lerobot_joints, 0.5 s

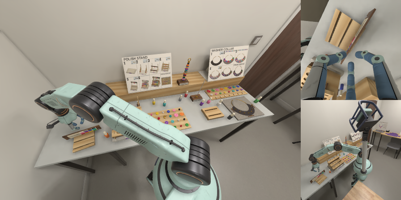R joints -26 55 57 -3 63 50, 589 294 943, 1 0 -100, 93 -37 1, 26, tips 0 -21 147, 19 11 147, -18 11 147. Torso joints 307. Base. Head -43 49. Camera 27 157 1557, 48 -45 -75, -68 -73 0
{"j1.pos": -26.3, "j2.pos": 54.5, "j3.pos": 56.8, "j4.pos": -2.9, "j5.pos": 63.4, "j6.pos": 49.5, "grip.pos": 19, "thumb_x.pos": 0.0, "thumb_y.pos": -21.3, "thumb_z.pos": 146.6, "index_x.pos": 18.5, "index_y.pos": 10.6, "index_z.pos": 146.6, "middle_x.pos": -17.9, "middle_y.pos": 10.8, "middle_z.pos": 146.8, "t1.pos": 307.1, "forward.pos": 0.0, "left.pos": 0.0, "turn_left.pos": 0.0, "pan.pos": -43.0, "tilt.pos": 48.8}

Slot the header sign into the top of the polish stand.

{"j1.pos": -26.8, "j2.pos": 61.0, "j3.pos": 48.4, "j4.pos": -2.5, "j5.pos": 65.5, "j6.pos": 49.8, "grip.pos": 19, "thumb_x.pos": 0.0, "thumb_y.pos": -21.4, "thumb_z.pos": 146.6, "index_x.pos": 18.6, "index_y.pos": 10.2, "index_z.pos": 146.9, "middle_x.pos": -18.4, "middle_y.pos": 10.7, "middle_z.pos": 147.0, "t1.pos": 307.2, "forward.pos": 0.0, "left.pos": -0.1, "turn_left.pos": 0.0, "pan.pos": -42.9, "tilt.pos": 48.8}
